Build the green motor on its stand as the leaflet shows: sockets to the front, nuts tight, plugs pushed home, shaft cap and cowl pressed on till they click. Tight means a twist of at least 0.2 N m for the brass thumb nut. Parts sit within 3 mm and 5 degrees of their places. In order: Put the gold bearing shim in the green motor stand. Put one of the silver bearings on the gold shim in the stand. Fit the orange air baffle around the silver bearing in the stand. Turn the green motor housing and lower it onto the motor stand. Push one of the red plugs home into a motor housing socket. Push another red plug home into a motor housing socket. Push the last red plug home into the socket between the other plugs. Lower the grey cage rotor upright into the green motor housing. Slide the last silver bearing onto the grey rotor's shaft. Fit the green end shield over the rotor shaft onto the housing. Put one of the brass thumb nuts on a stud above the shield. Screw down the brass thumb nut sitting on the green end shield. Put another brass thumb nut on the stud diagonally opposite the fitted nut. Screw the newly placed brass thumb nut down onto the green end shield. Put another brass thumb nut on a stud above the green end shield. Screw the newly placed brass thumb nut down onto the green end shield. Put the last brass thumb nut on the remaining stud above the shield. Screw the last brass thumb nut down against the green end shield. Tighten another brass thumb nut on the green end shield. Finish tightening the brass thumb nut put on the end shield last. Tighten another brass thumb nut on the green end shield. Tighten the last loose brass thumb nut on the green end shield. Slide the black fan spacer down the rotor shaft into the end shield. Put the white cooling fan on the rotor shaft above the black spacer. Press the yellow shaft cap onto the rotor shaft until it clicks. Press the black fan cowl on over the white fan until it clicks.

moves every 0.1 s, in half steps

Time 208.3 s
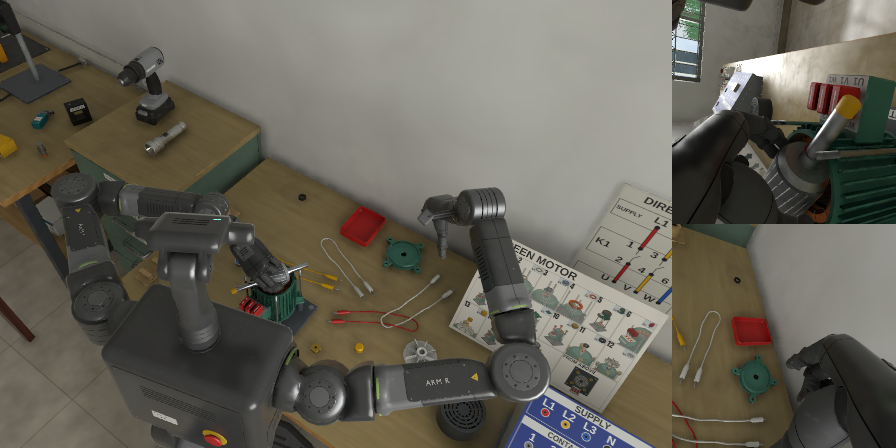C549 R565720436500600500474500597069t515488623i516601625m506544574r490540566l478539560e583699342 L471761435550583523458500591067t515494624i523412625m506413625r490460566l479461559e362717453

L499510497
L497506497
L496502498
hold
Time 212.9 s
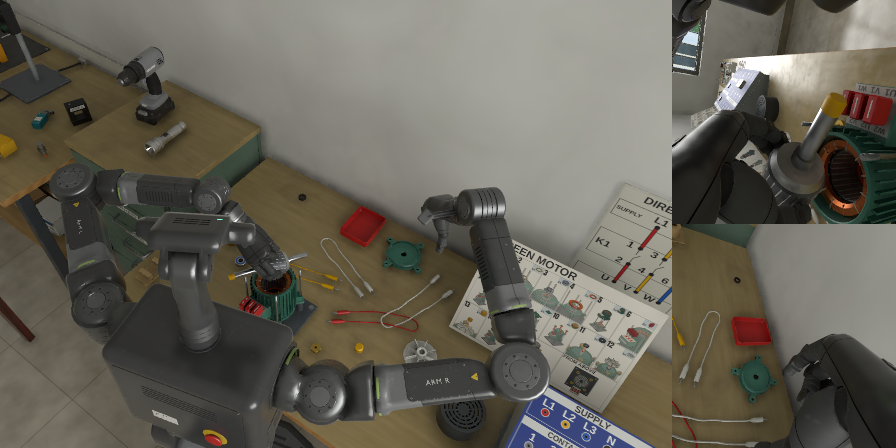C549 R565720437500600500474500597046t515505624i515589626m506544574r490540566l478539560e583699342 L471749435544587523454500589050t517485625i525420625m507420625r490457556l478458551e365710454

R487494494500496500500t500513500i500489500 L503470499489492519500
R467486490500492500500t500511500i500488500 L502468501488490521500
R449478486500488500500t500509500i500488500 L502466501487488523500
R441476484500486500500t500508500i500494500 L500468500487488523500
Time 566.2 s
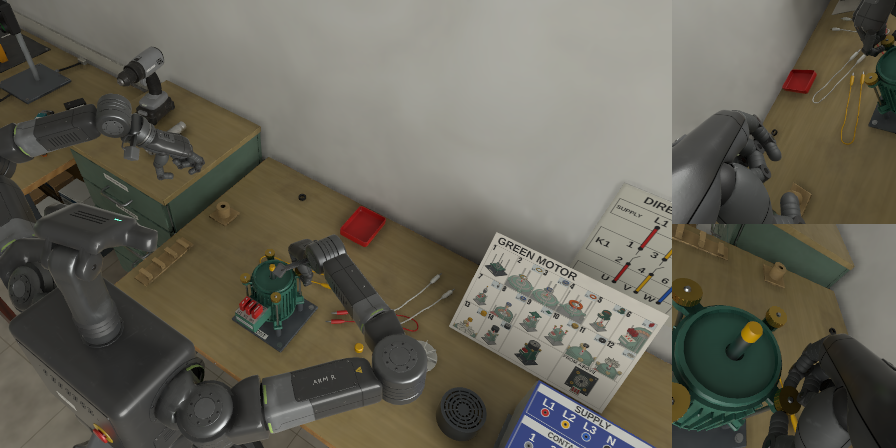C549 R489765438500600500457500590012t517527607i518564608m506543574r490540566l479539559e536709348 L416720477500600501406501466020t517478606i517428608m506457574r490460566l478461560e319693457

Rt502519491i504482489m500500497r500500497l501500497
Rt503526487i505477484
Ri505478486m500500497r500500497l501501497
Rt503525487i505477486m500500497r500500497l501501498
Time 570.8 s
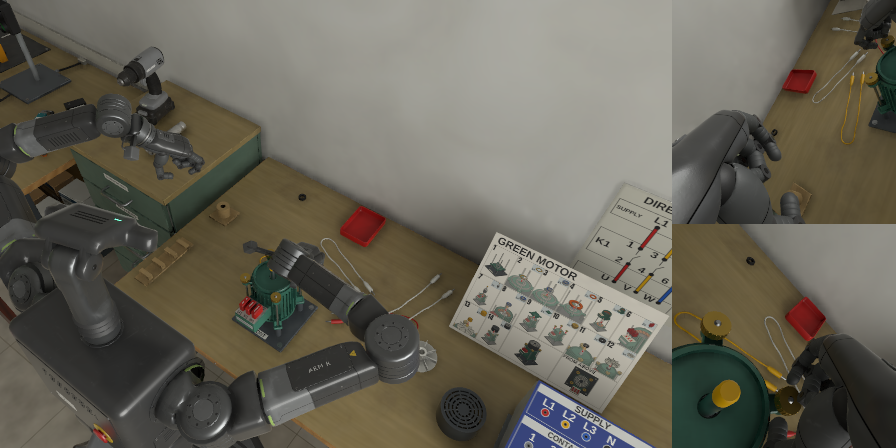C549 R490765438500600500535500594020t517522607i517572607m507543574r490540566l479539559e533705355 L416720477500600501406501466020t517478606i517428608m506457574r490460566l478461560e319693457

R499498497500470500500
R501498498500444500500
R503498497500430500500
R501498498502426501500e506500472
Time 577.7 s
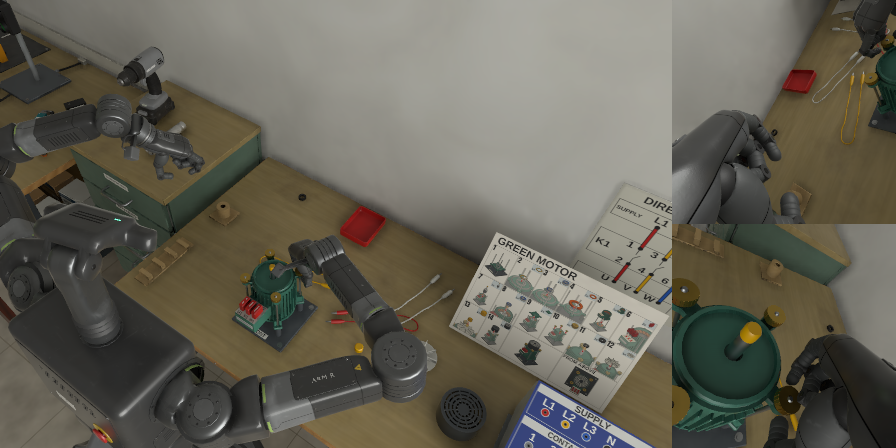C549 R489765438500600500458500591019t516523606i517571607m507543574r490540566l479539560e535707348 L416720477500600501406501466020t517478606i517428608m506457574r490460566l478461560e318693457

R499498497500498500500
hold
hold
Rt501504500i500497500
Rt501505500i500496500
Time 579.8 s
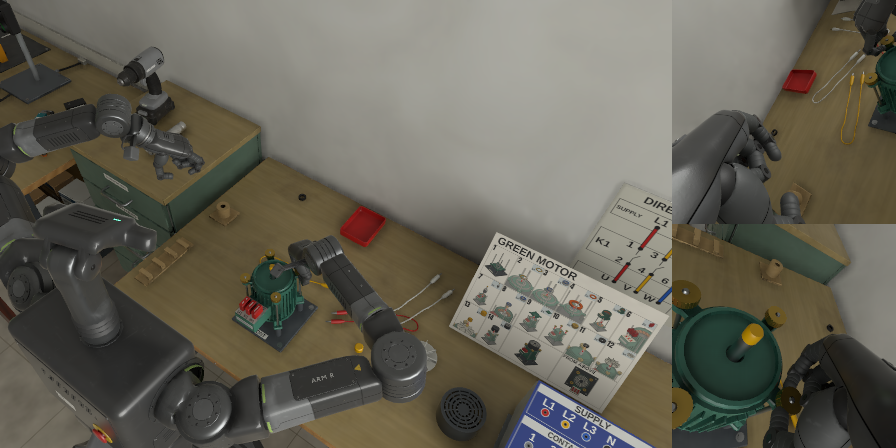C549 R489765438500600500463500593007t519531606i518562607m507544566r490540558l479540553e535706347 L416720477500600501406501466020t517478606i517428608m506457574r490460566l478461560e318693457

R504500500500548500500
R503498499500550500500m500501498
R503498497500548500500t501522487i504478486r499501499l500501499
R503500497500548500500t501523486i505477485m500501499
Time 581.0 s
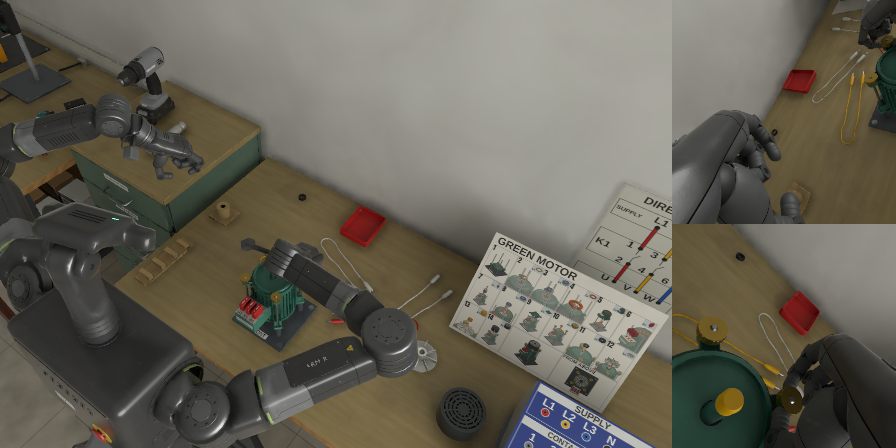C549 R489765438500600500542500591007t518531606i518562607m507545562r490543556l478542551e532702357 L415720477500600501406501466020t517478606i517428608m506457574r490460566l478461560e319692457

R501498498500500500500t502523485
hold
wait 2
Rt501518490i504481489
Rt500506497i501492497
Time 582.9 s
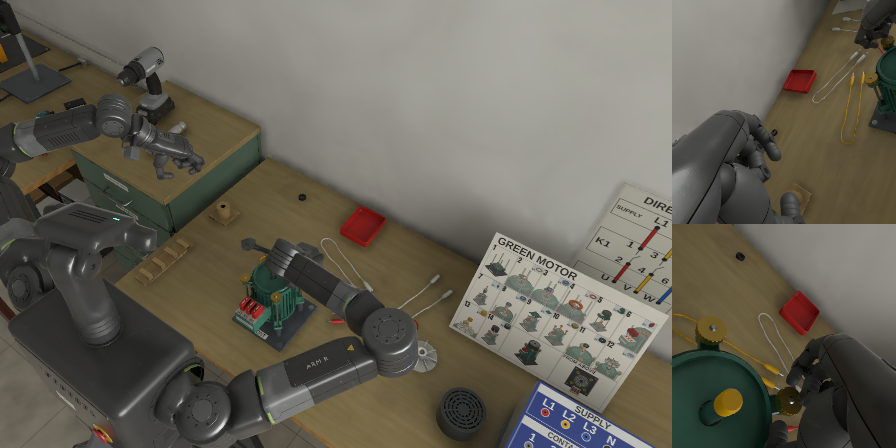C549 R489764438500600500542500591023t516519606i517571607m506543574r490539564l478539559e532702357 L416720477500600501406501466020t517478606i517428608m506457574r490460566l478461560e318692457

R501500498500494500500t502501500r500501501
R501500498500468500500t502502501r500501501
R501500498500438500500t501502501r500501501
R503498497500424500500
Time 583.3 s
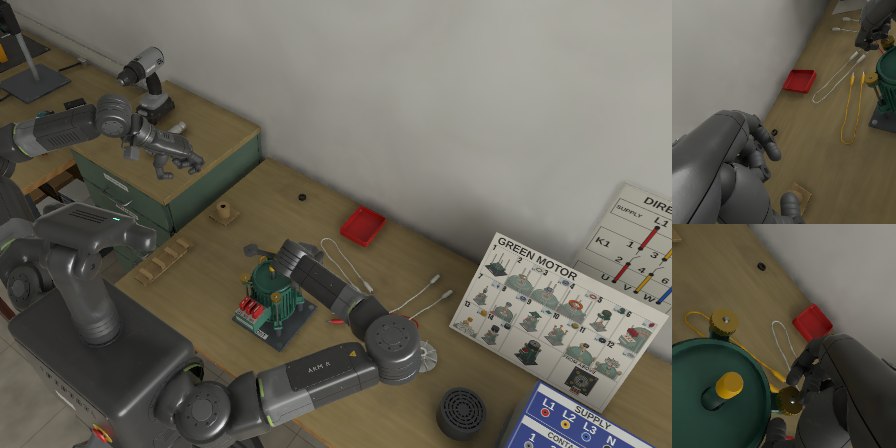C549 R489765438500600499520501598021t518521607i517571607m506544574r490540565l478539559e534704352 L416720477500600501406501466020t517478606i517428608m506457574r490460566l478461560e318692457

R503498497500420500500t499502500r500500501e510500463
R501498498502420501500
R500496500502424501500
R501496503502452501500
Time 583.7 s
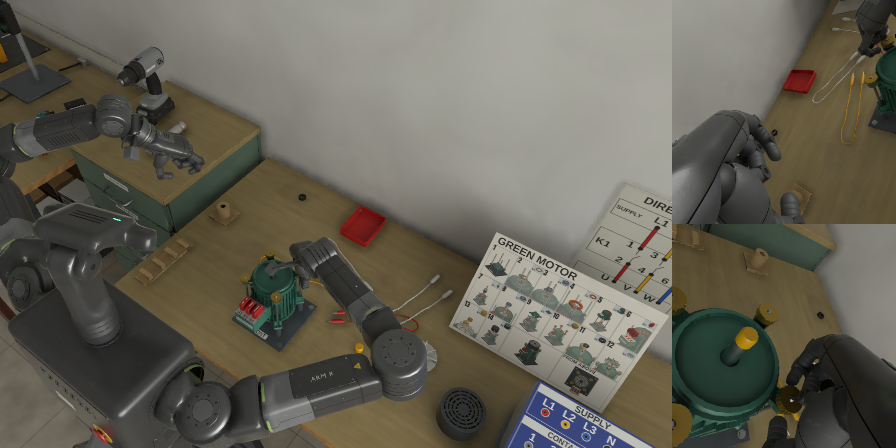C549 R489765438500600500465501594019t517523607i517571607m506544574r490540566l478539559e535705347 L416720477500600501406501466020t517478606i517428608m506457574r490460566l478461560e318692457

R500498500502480501500
hold
hold
Rt500501500i500498500
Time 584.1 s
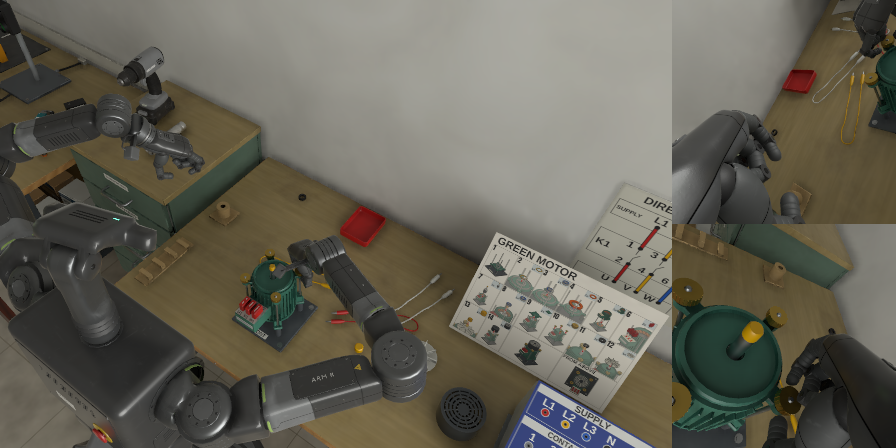C549 R489765438500600500457500590019t517523607i517571607m506544574r490540566l478539559e535706347 L416720477500600501406501466020t517478606i517428608m506457574r490460566l478461560e318692457

R501498498t500504500i500495501
hold
Rt500504500i500495500
Ri501494500
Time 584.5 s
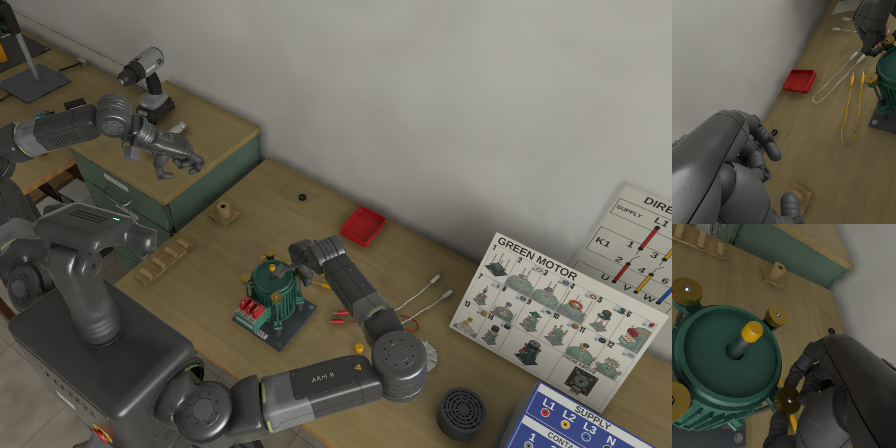C549 R489765438500600500457500590012t517527607i517565608m506544574r490540566l478539559e535706347 L416720477500600501406501466020t517478606i517428608m506457574r490460566l478461560e318692457

Ri501494500
Rt500498499i500499499
Rt501507496i502492495m500500499r500500499l500500499
Rt502518491i503483489m500500497r500500497l501500497
Rt503526487i505477484
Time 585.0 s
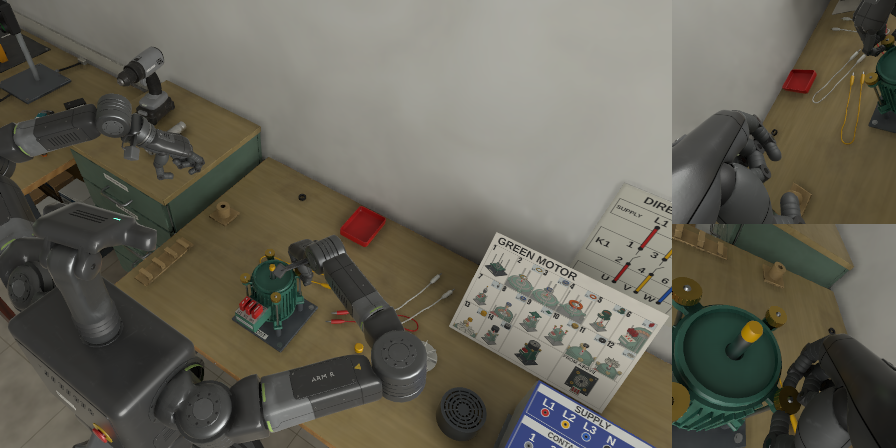C549 R490765438500600500457500590009t517529605i521562607m507544573r490540565l479539558e535706347 L416720477500600501406501466020t517478606i517428608m506457574r490460566l478461560e318692457

Rt503524488m500500497r500500497
Rt506525487i498477485m500500497r500500497l501500498
Rm500500497l500500498
Rm500500497r500500497l500500498
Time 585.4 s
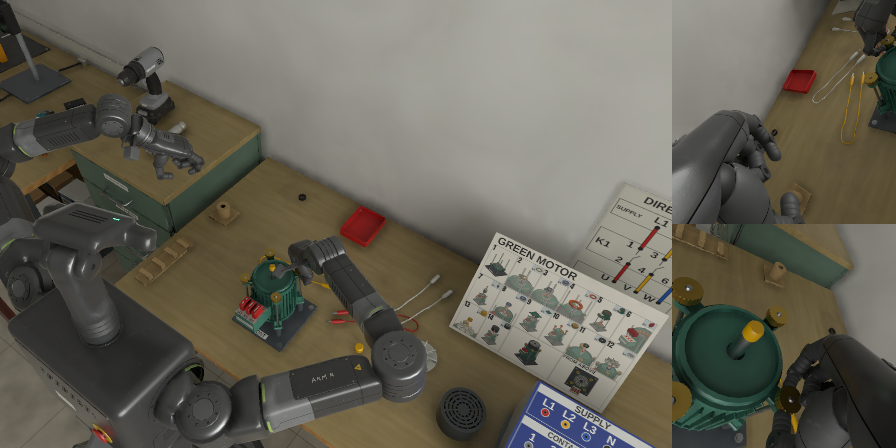C549 R489765438500600500457500590007t516530606i519562607m507544569r490540561l479539555e535706347 L416720477500600501406501466020t517478606i517428608m506457574r490460566l478461560e318692457

Rm500500497r500500497l500500498
R498498499500502500500
R499498497500518500500i505475483m500500497r500501498l500501498
R499498497500536500500
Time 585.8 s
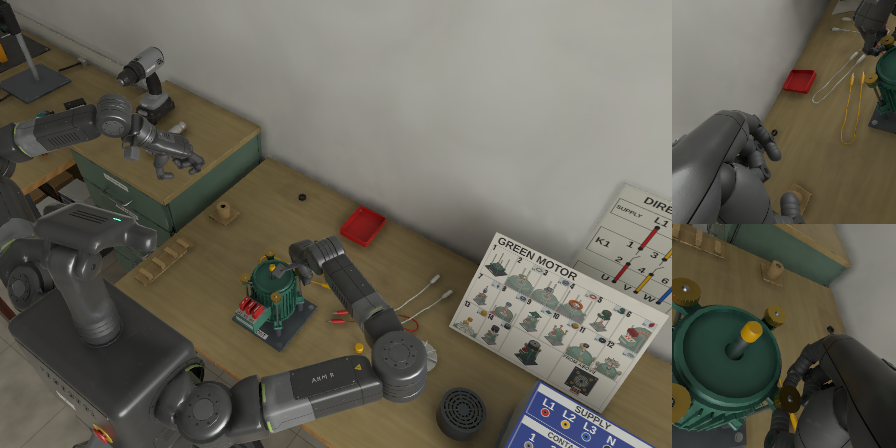C549 R490765438500600500461500592007t518531606i518562608m507544566r491540558l479540553e535706347 L416720477500600501406501466020t517478606i517428608m506457574r490460566l478461560e318692457

R501498498500546500500
R499498497500548500500m500501498r499501499l500501499
R499498497500548500500
R499498497500548500500e494490517
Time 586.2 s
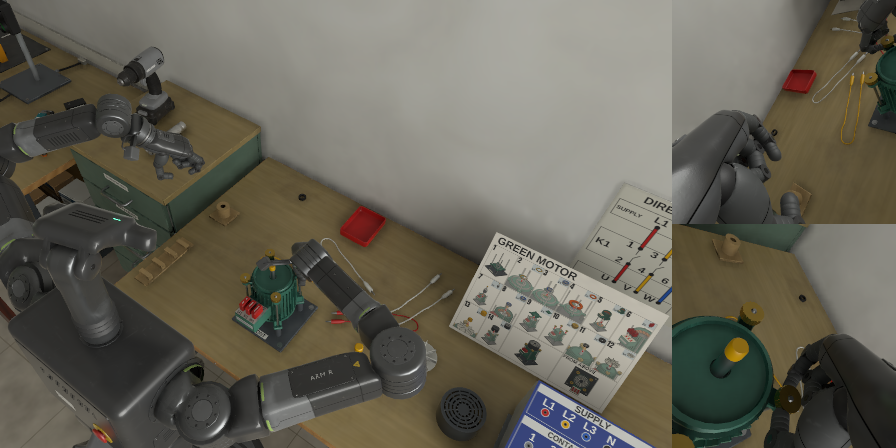C549 R490765438500600500494500600008t518531606i518562608m507545563r490541557l478541552e535703348 L416720477500600501406501466020t517478606i517428608m506457574r490460566l478461560e318692457

R499498497500548500500r500501499l500501499
R499498497500550500500
R499498497498548499500
R499498497498546499500e485488537
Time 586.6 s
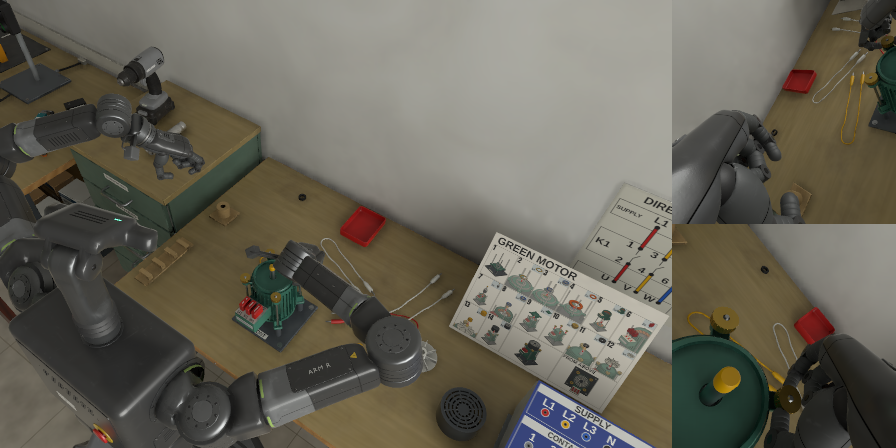C549 R490765438500600500528500596008t518531606i518562608m507545563r490542556l478542551e533702353 L416720477500600501406501466020t517478606i517428608m506457574r490460566l478461560e319693457

R499498497500532500500
hold
hold
hold
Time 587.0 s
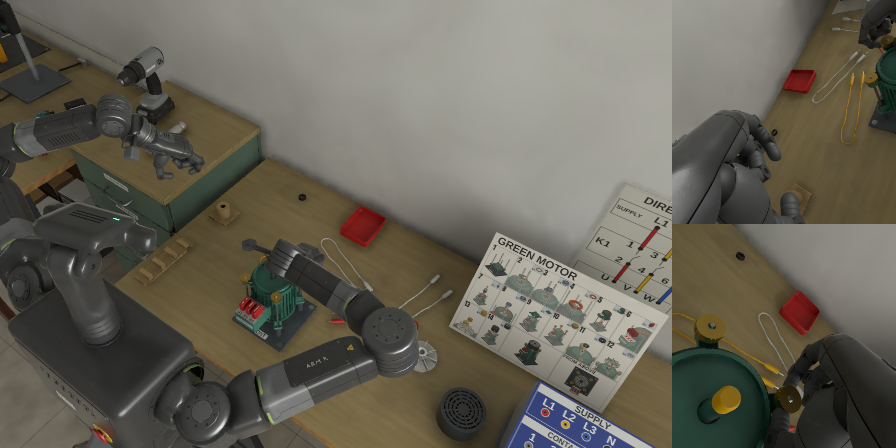C549 R490765438500600500541500591008t518531606i518562608m507545563r490542556l478542551e532701356 L416720477500600501406501466020t517478606i517428608m506457574r490460566l478461560e318692457

Rt502515493i503485492r500501500
Rt500501500i500498500r500501500
Rt500499500i499500500r500499500
Rt500498500i499500500r500499500
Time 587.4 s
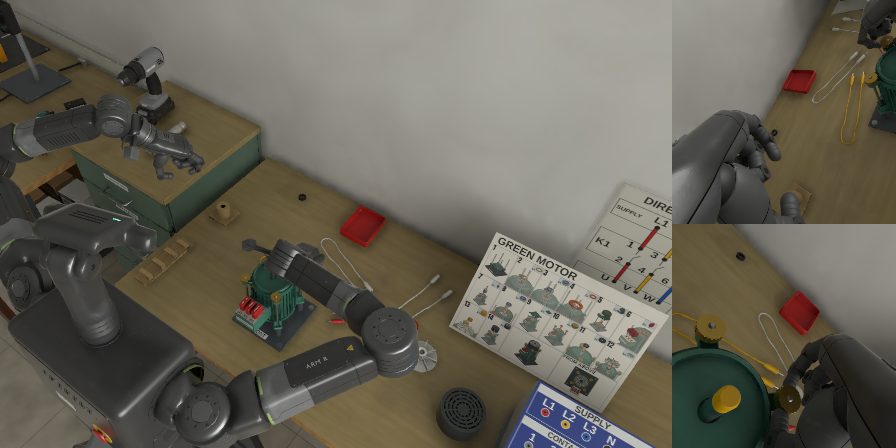C549 R489764438500600500541500591010t517529607i518565609m507545563r490542556l478542551e532701356 L416720477500600501406501466020t517478606i517428608m506457574r490460566l478461560e318692457

Rt500498499i500500499
Rt500497499i500501499
Rt499493500i498507499m500499504r500499502l500499501
Rt499492500i498508499m500498507r500499506l501498505
Rt500497500i499505499m500498507r500499505l500499504
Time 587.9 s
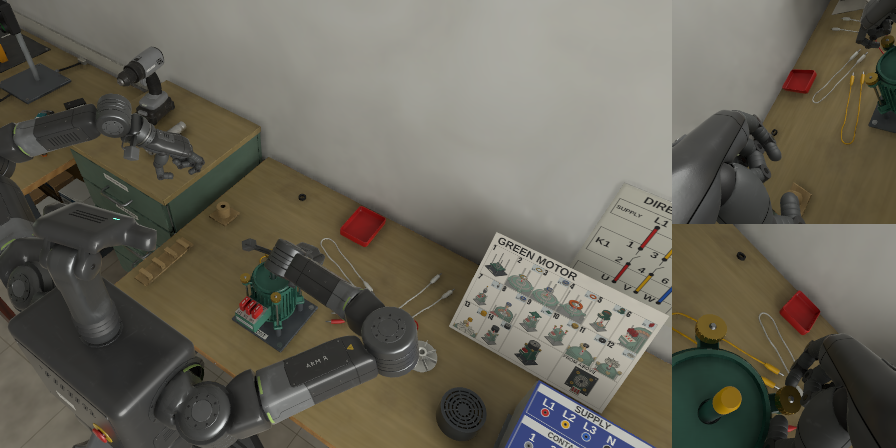C549 R489765438500600500541500591020t516522606i517570608m507544567r490541559l478541552e532701357 L416720477500600501406501466020t517478606i517428608m506457574r490460566l478461560e318692457

R501498498i500501500m500500506l501498504
Rm500501505r500500502l501498503
Rt500501500r500500502l501499503
Rr500500502
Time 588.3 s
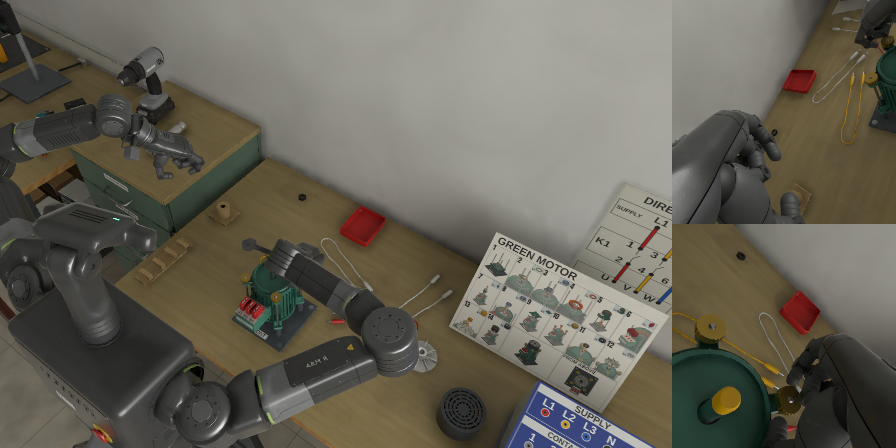C549 R490765438500600500541500591020t517522606i517571608m507544574r490540563l479539558e532701357 L416720477500600501406501466020t517478606i517428608m506457574r490460566l478461560e318692457

Rr500500502
Rr500500502l500500502
Rr500500502
R501498498500486500500
R501498498500456500500
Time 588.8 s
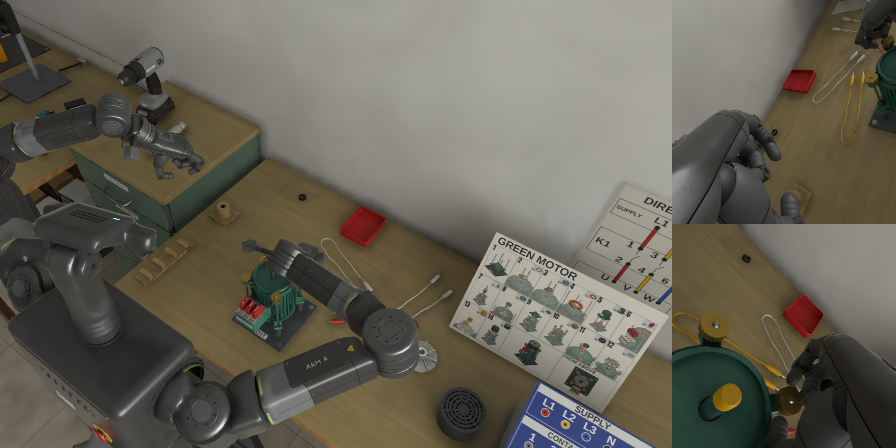C549 R489765438500600500534500594020t517523606i517571608m507544574r490540566l479539560e532701356 L416720477500600501406501466020t517478606i517428608m506457574r490460566l478461560e318692457

R501498498500430500500
R501498498500420500500e512504459 Le498500499
R501498498502420501500
R503496499502424501500
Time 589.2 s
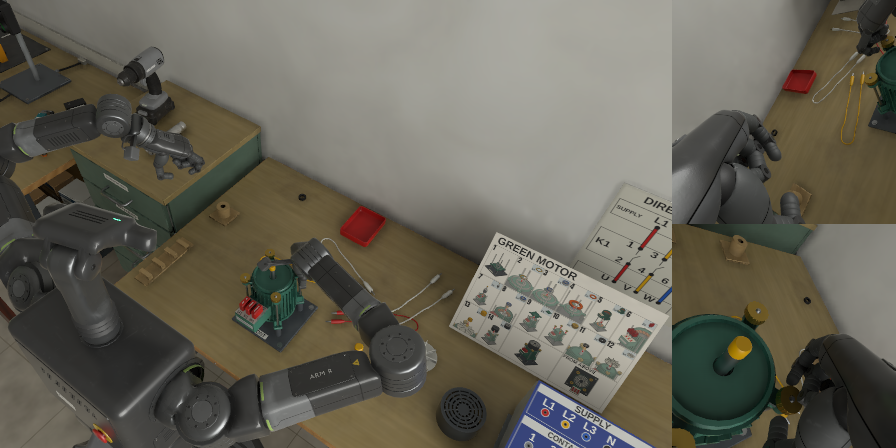C549 R489765438500600499479501598020t517523606i517571608m507544574r490540566l479539560e534703348 L416720477500600501406501466020t517478606i517428608m506457574r490460566l478461560e318692457

R500498500502434501500
R500496500502462501500
hold
hold
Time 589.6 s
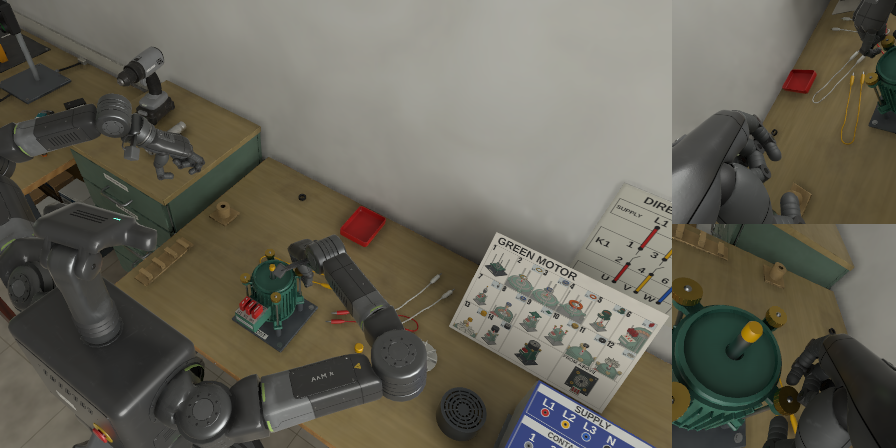C549 R489765438500600500457500590020t517523606i517571608m507544574r490540566l479539560e535705348 L416720477500600501406501466020t517478606i517428608m506457574r490460566l478461560e318692457

hold
Rt500504500i500496500
Rt501505500i501495500
Ri501495500
Ri501495500
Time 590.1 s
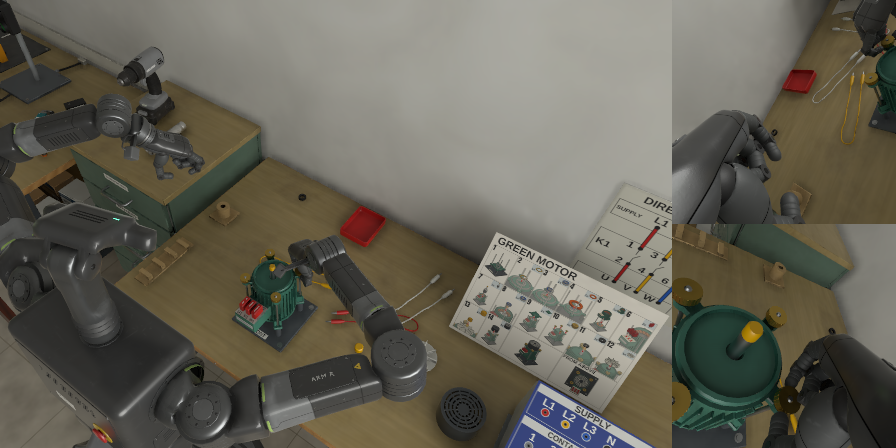C549 R489765438500600500457500590013t517527606i518567608m507544574r490540566l479539560e535705348 L416720477500600501406501466020t517478606i517428608m506457574r490460566l478461560e318692457

Rt499497500i500495500
Ri500495500
Rt500505498i501494497m500500499r500500499l500500499
Rt502517493i503485491m500500497r500500497l500500498
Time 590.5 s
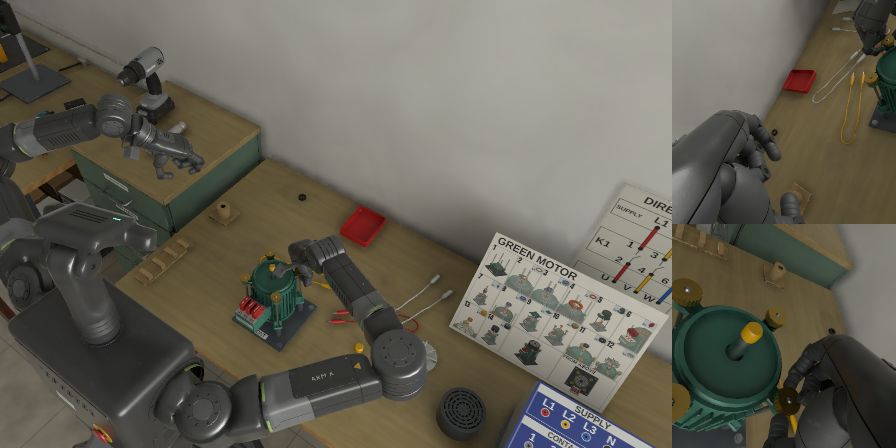C549 R489764438500600500457500590013t517526606i518563608m507544574r490540566l479539560e535705348 L416720477500600501406501466020t517478606i517428608m506457574r490460566l478461560e318692457

Rt503526488i505479485l501500497
Ri505479486m500500497r500500497
Rt503521491i504480489m500500497r500500497l501501497
Rt502516493i503484492m500500497
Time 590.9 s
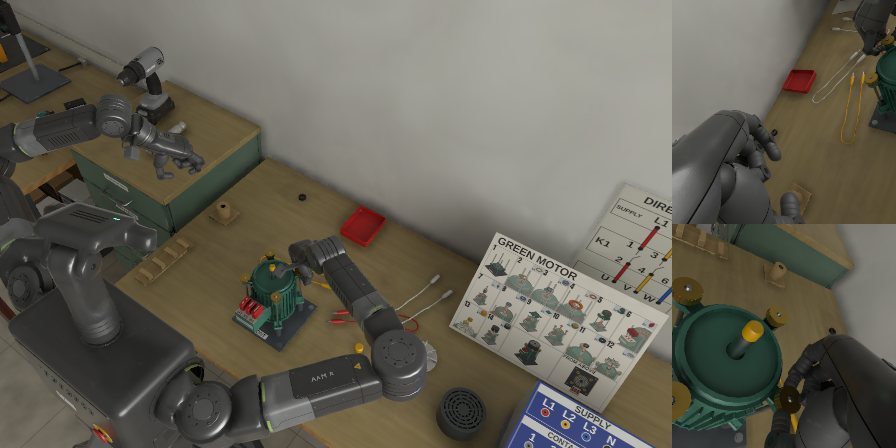C549 R489765438500600500457500590008t517530606i518562606m507544570r490540562l479539556e535705348 L416720477500600501406501466020t517478606i517428608m506457574r490460566l478461560e318692457

Rt502511496i502487495m500500497r500500497l500500498
Rt501510495i501488494m500500497r500500497l500500498
Rt502510495m500500497l500500498
R499500497500506500500m500500497r500501497l500501498
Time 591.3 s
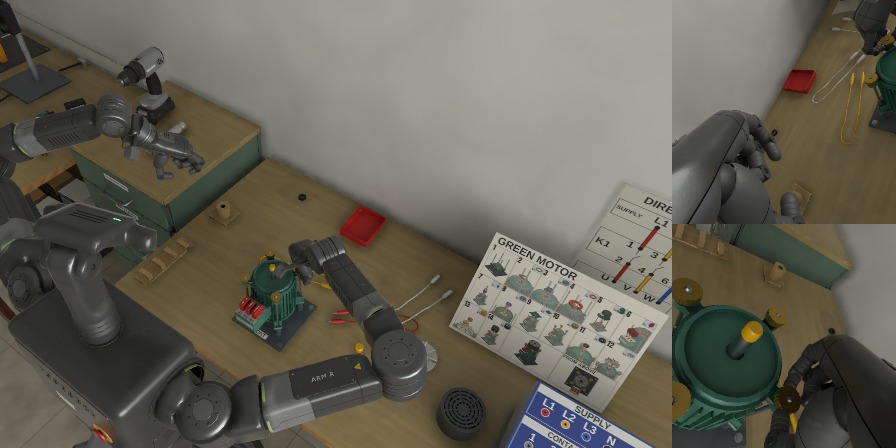C549 R490764438500600500457500590008t517530606i518563608m507544566r491540559l479540553e535705347 L416720477500600501406501466020t517478606i517428608m506457574r490460566l478461560e318692457

R501500498500524500500
R499500497500540500500t501511495i503487494m500501498l500501498
R499500497500546500500t500510495m500501498r499501499e496478505
R499500497500548500500t500511495l500501499
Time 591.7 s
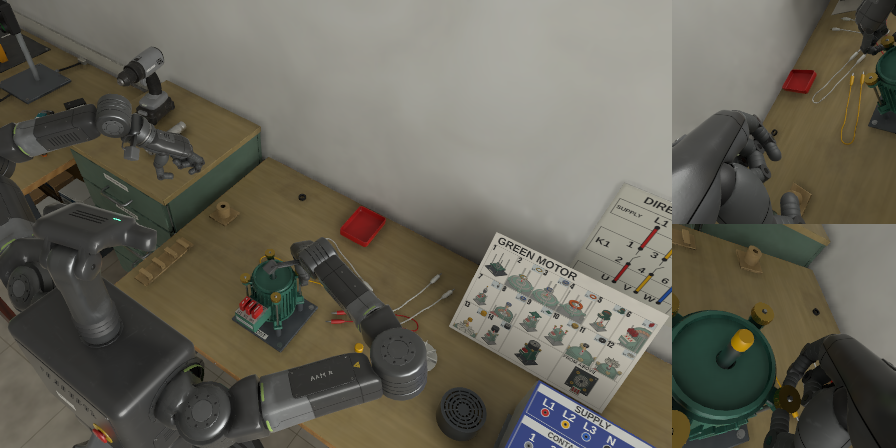C549 R490765438500600500479500598009t517530606i519563608m507545563r490541557l479541551e535702347 L416720477500600501406501466020t517478606i517428608m506457574r490460566l478461560e318692457

R499500497500548500500t502514493i502484491r499502499
R499500497500548500500t503516492i502482490
R499500497500548500500t503519490i500480487
R498498499499548497500t504521489i499478486
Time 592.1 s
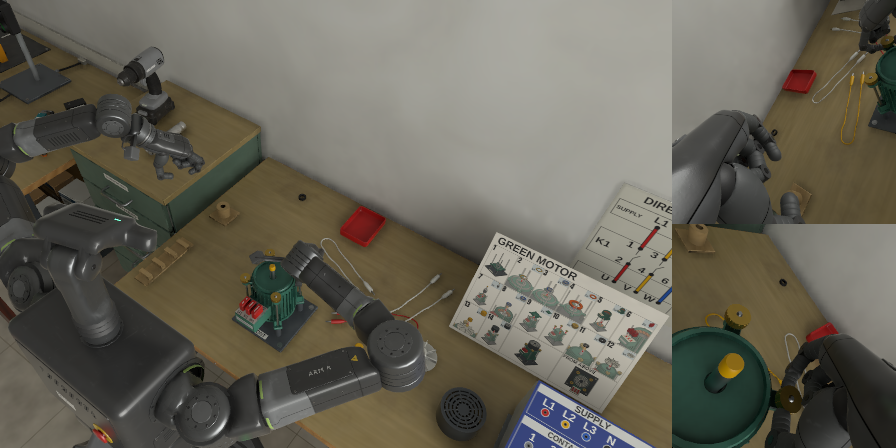C549 R489765438499600500513500599008t517530606i518562607m507545562r490543556l478541551e534701351 L416720477500600501406501466020t517478606i517428608m506457574r490460566l478461560e318692457

R503498497499550497500t503523486i505476484
R503498497500544500500t503521488i504478486e489490530
R503498497500526500500t502517491i502482490m500501499r500501499l500501499
Rt501515492i503483491
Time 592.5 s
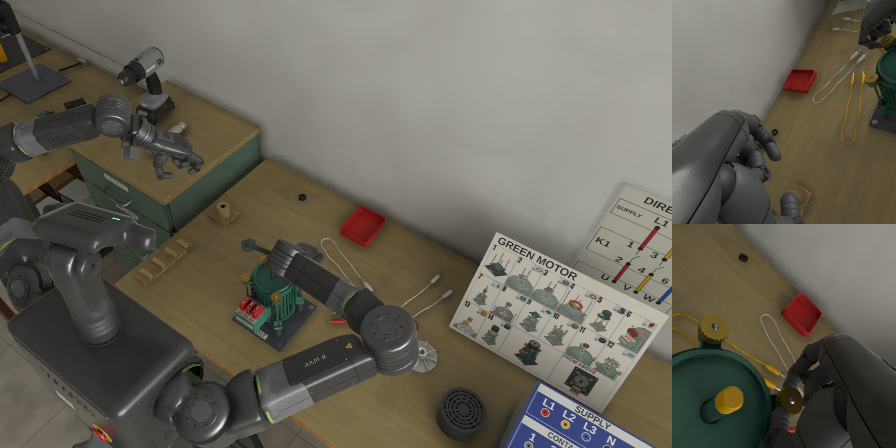C549 R489765438500600500541500591008t518531606i519562607m507545562r490543556l478542551e531700357 L415720477500600501406501466020t517478606i517428608m506457574r490460566l478461560e318692457

Rt501518490i503481489
Rt502521488i503478486m500499501
R501498498500500500500t502522487i504477485r500500501l500500501
hold
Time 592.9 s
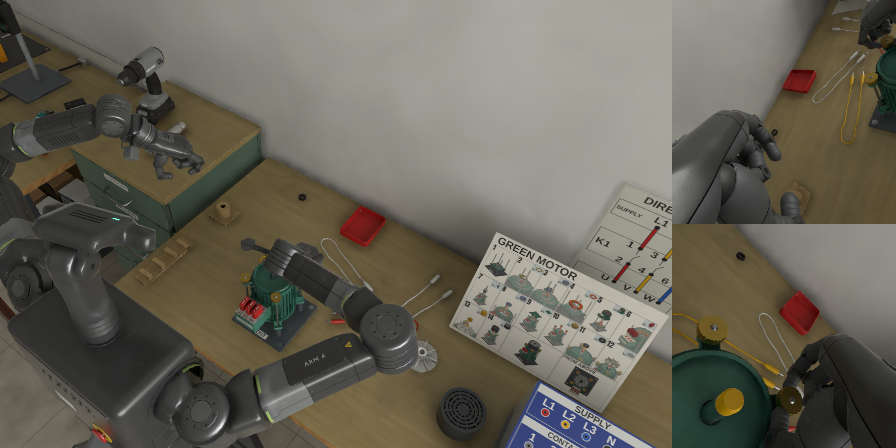C549 R489765438500600500541500591007t518531606i518562607m507545562r490544555l478542550e531700357 L415720477500600501406501466020t517478606i517428608m506457574r490460566l478461560e318692457

hold
Rt503522486
Rt502518491i504482490
Rt500506497i501493497
Rt500499500i501500500
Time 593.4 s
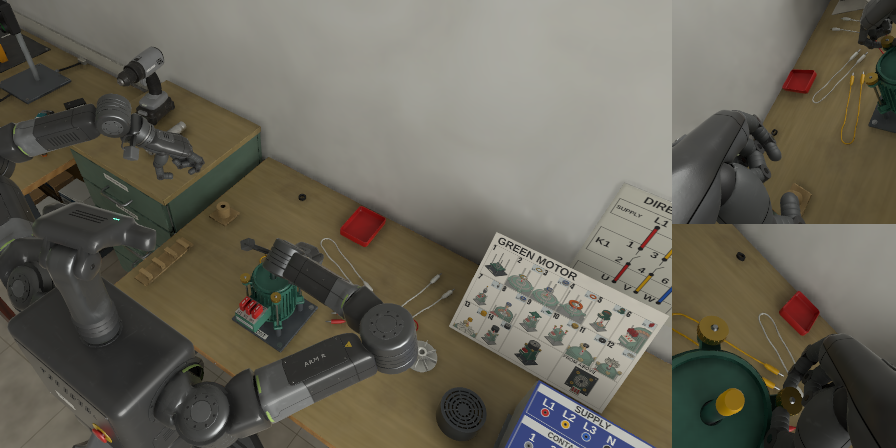C549 R489764438500600500541500591008t518531607i518563608m507545563r490543556l478542551e531699357 L415720477500600501406501466020t517478606i517428608m506457574r490460566l478461560e318692457

Rt500498500i500501500
Rt500498500
Rt500498500i500501499
Rt499494501i499505499m500500502r500499501l500499501
Rt499492499i499508499m500499506r500500503l501497503
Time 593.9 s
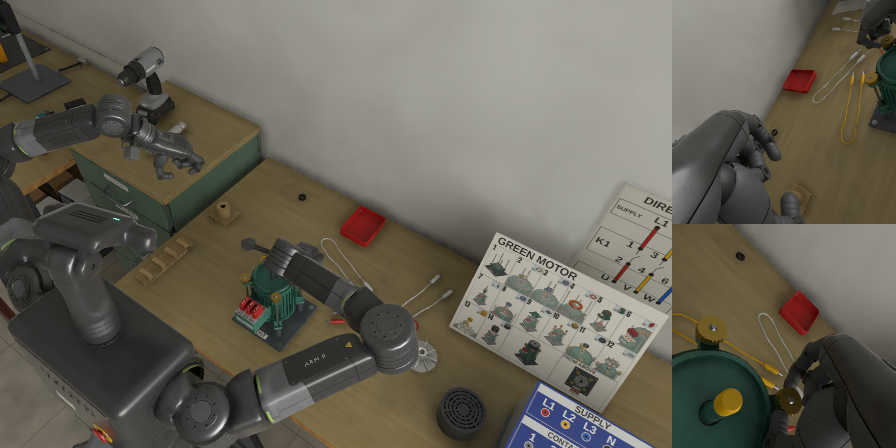C549 R489764438500600500541500591013t518527607i518566608m507545563r490543556l477542551e531699357 L416720477500600501406501466020t517478606i517428608m506457574r490460566l478461560e318692457

Rt499492500i499506500m500498507r500499504l501499503
Rt499495499m500499507r500497505l501498505
Rm500500506r500498506l500500503
Rt500499500i500499500l500500503
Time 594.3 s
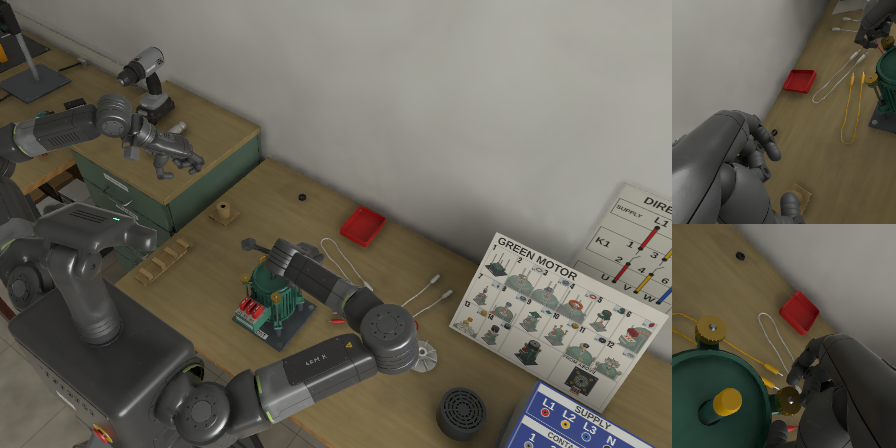C549 R489765438500600500541500591023t516519606i517572607m507543572r490540562l478540556e531700357 L416720477500600501406501466020t517478606i517428608m506457574r490460566l478461560e318692457

Rt501501500r500500502l500500502
Rt502502500r500500502
Rt501503500
R501498498500494500500l501500501
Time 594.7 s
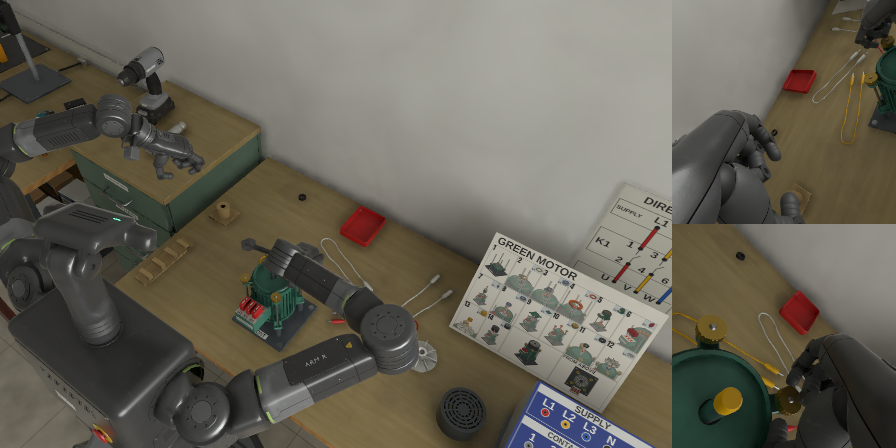C549 R489765438500600500541500591021t516521606i517571607m507544574r490540566l478540558e531700357 L416720477500600501406501466020t517478606i517428608m506457574r490460566l478461560e318692457

R501500498500468500500
R501500498500438500500
R503498497500424500500t500501500l500499501
R503496497502420501500e512504464
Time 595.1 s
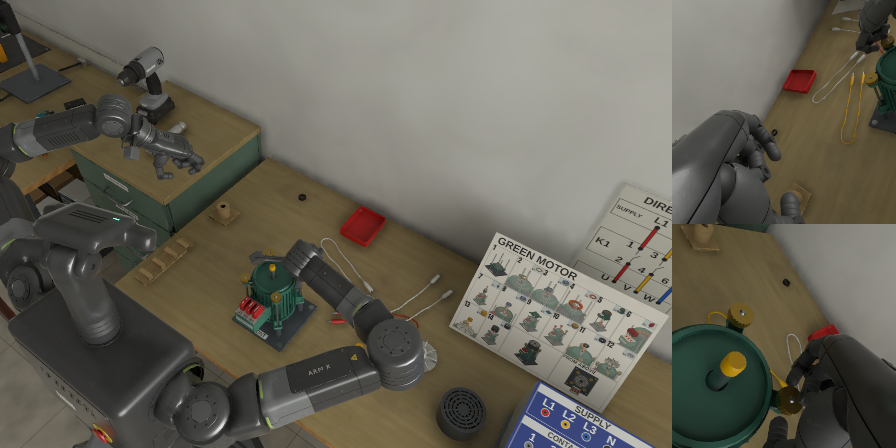C549 R489765438501600499499501600019t517523606i517571607m507544574r490541566l479539559e534701351 L416720477500600501406501466020t517478606i517428608m506457574r490460566l478461560e318692457

R503498499502422501500
R500496500502426501500
R500498500501450503500
hold
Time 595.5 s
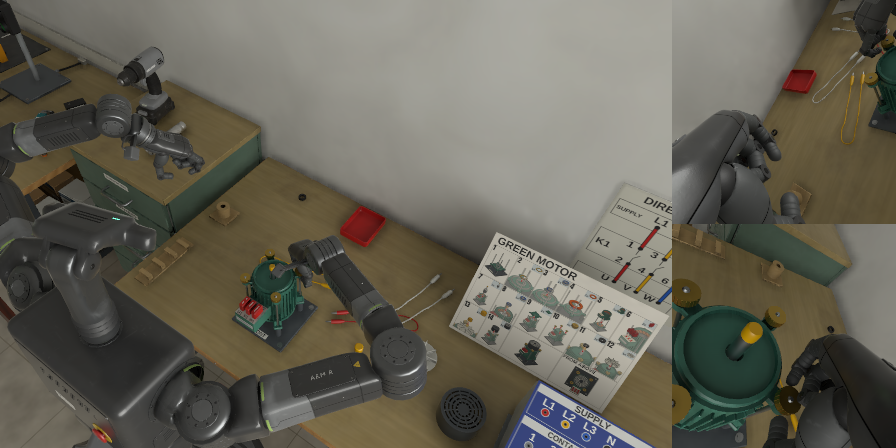C549 R489765438500600500457500590019t517523606i517571607m507544574r490541566l478539560e535704348 L416720477500600501406501466020t517478606i517428608m506457574r490460566l478461560e318692457

hold
hold
Rt501504500i501496500
Ri501495500
Rt500504500
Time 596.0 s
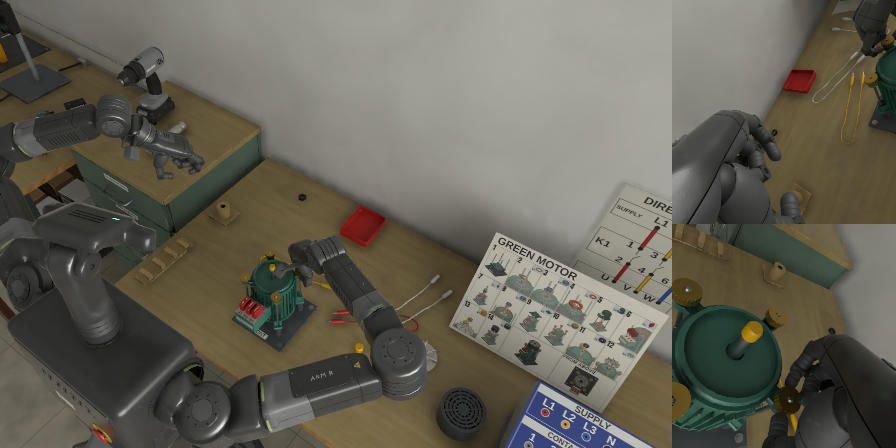C549 R489765438500600500457500590014t517526606i518567607m507544574r490541566l478539560e535704347 L416720477500600501406501466020t517478606i517428608m506457574r490460566l478461560e318692457

Rt500503500i500495500
Ri500495500
Rt500499500
Rt500505498i501493497m500500499r500500499l501500499
Rt501516493i503485491m500500497r500500497l501501498
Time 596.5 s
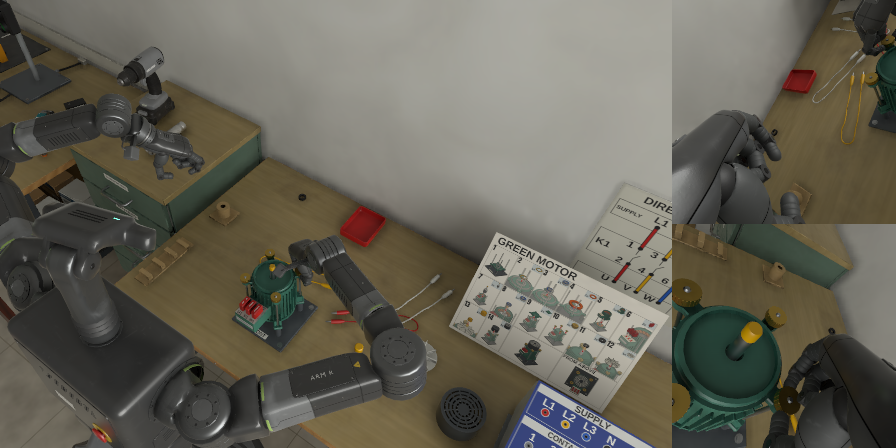C549 R489765438500600500457500590010t517528606i518563608m507544573r490540565l479539559e535704348 L416720477500600501406501466020t517478606i517428608m506457574r490460566l478461560e318692456

Rt503525487i505478484l501500497
Rm500500497r500500497l501500497
Rt503525487i505476486m500500497r500500497l501500497
Rm500500497r500500497
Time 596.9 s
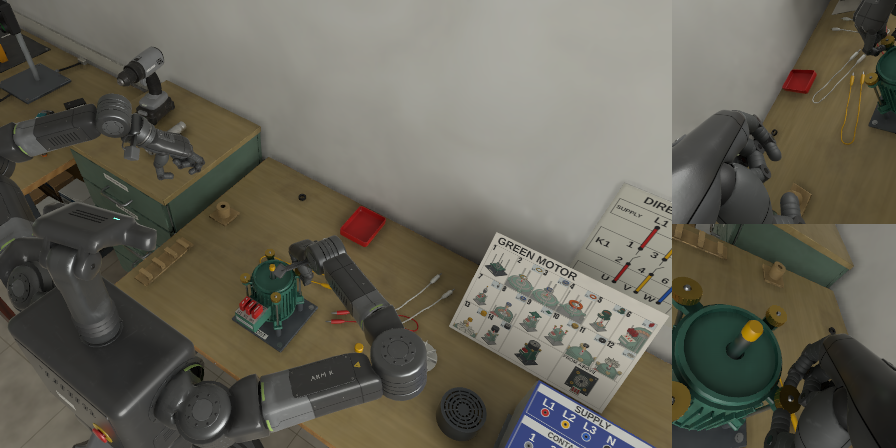C549 R490765438500600500457500590007t517530606i518562607m507544569r490540561l479539555e535704348 L416720477500600501406501466020t517478606i517428608m506457574r490460566l478461560e318692457

Rm500500497r500500497l500500498
Rt503525486i505476484m500500497r500500497l500500498
hold
R499498497500506500500m500500497r500501498l500501498
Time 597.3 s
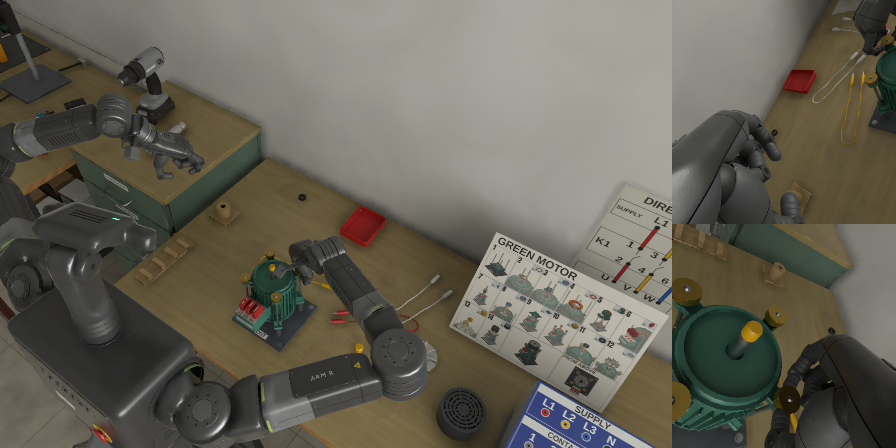C549 R490765438500600500458500591007t517531606i518562607m507544566r490540559l479539553e535704347 L416720477500600501406501466020t517478606i517428608m506457574r490460566l478461560e318692457

R499498497500524500500
R501500498500540500500
R501498498501548498500m500501498r499501499l500501499
R501498498501548498500e492480514
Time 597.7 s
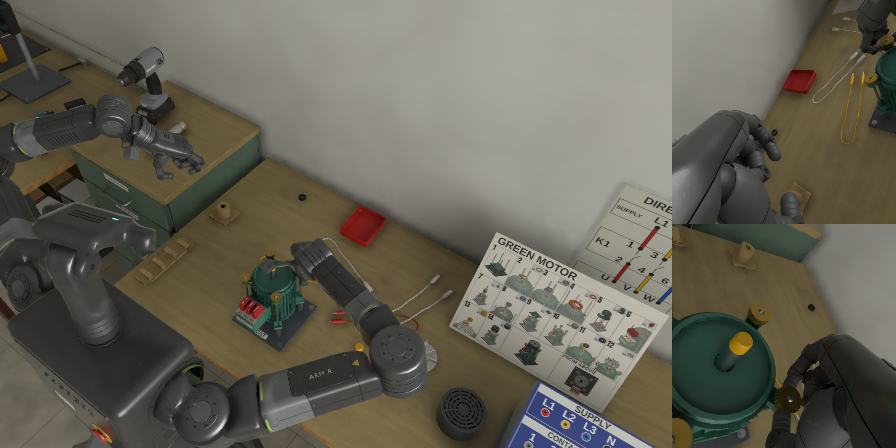C549 R490765438500600500484500599007t516531606i518562607m507544563r490541557l478541552e535702348 L416720477500600501406501466020t517478606i517428608m506457574r490460566l478461560e318692457

R501500498500548500500
R501498498500548500500t505525485r500501499l500501499
R501498498500550500500
R501498498500550500500
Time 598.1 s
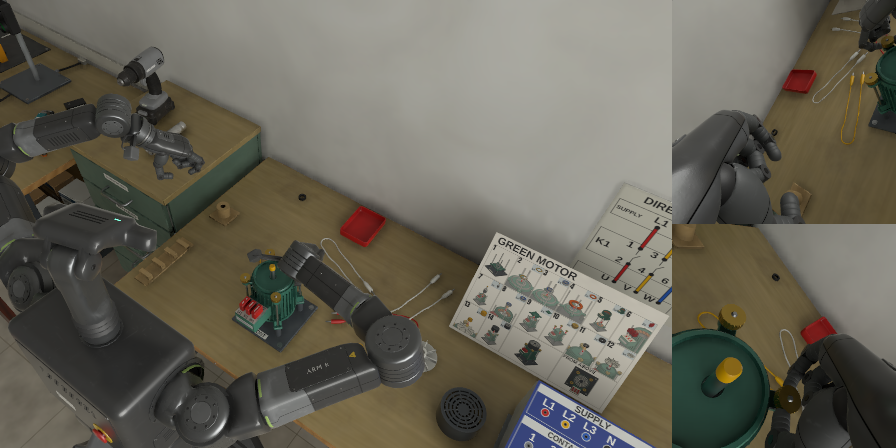C549 R490765438500600500519500598008t517531606i518562607m507545562r490542556l478542551e533699351 L416720477500600501406501466020t517478606i517428608m506457574r490460566l478461560e318692457

R499498497500548500500
R499498497500540500500
R499498497500524500500
hold
